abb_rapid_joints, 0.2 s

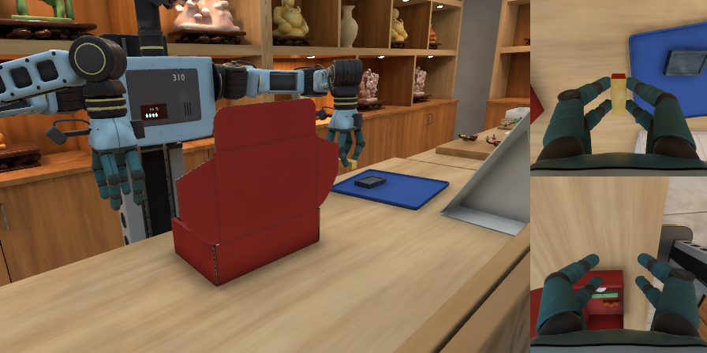R joints 83 58 -73 114 -89 102 55, 433 -225 151, 0 0 -100, -100 0 0, 50, tips 18 -33 131, 19 33 131, -19 33 131, -19 -33 131. L joints 76 74 -71 110 -92 96 126, 437 346 114, 0 1 -100, -2 100 1, 15, tips 18 15 131, 19 -16 131, -19 -15 131, -19 16 131. Torso joints 613. Base. Camera 1047 -365 342, -77 57 -28, 60 80 -4
T_ROB_R: MoveAbsJ [83.4,58.0,-73.2,113.9,-88.8,101.7,55.3], vmax, fine, tool0;
T_ROB_R: g_MoveTo 50.0;
T_ROB_R: Set_thumb [18.1,-33.2,130.8];
T_ROB_R: Set_index [18.6,32.9,130.9];
T_ROB_R: Set_middle [-18.6,33.0,131.3];
T_ROB_R: Set_ring [-18.6,-33.0,131.3];
T_ROB_L: MoveAbsJ [75.7,74.2,-71.3,109.7,-92.5,96.1,126.0], vmax, fine, tool0;
T_ROB_L: g_MoveTo 15.0;
T_ROB_L: Set_thumb [18.4,15.2,130.6];
T_ROB_L: Set_index [18.6,-15.9,131.3];
T_ROB_L: Set_middle [-18.6,-15.2,131.2];
T_ROB_L: Set_ring [-18.6,16.1,130.8];
Set_torso [613.0];
Set_base [0.0,0.0,0.0];

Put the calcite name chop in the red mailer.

T_ROB_R: MoveAbsJ [83.4,58.1,-73.2,113.9,-88.8,101.7,55.2], vmax, fine, tool0;
T_ROB_R: g_MoveTo 50.1;
T_ROB_R: Set_index [18.6,32.6,130.6];
T_ROB_R: Set_middle [-18.6,33.1,131.3];
T_ROB_R: Set_ring [-18.6,-33.5,131.0];
T_ROB_L: MoveAbsJ [77.9,63.1,-73.2,109.2,-93.4,97.4,136.5], vmax, fine, tool0;
T_ROB_L: g_MoveTo 0.0;
T_ROB_L: Set_thumb [18.4,0.5,124.7];
T_ROB_L: Set_index [18.6,7.3,120.7];
T_ROB_L: Set_middle [-18.6,7.4,120.7];
T_ROB_L: Set_ring [-18.6,-4.4,121.5];
Set_base [0.0,-0.1,0.0];
